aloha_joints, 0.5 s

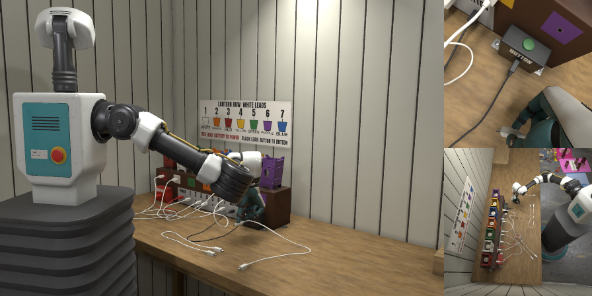R joints -5 62 106 62 -87 50, 345 -451 69, -41 37 -83, 70 -46 -55, 0, tips 16 37 123, 16 58 124, 7 45 63, -10 43 56, -22 42 51. Torso joints 415. Base. Camera -998 -679 530, 97 21 -14, 22 -98 0
[-0.084, 1.084, 1.855, 1.074, -1.522, 0.880, 0.00, 0.016, 0.037, 0.123, 0.016, 0.058, 0.124, 0.007, 0.045, 0.063, -0.010, 0.043, 0.056, -0.022, 0.042, 0.051, 0.415, 0.000, 0.000, 0.000]

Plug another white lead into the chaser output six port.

[-0.045, 0.834, 2.012, 0.515, -1.783, 1.382, 0.00, 0.018, 0.056, 0.115, 0.019, 0.038, 0.115, 0.007, 0.045, 0.063, -0.010, 0.043, 0.056, -0.022, 0.042, 0.051, 0.415, 0.000, 0.000, 0.000]
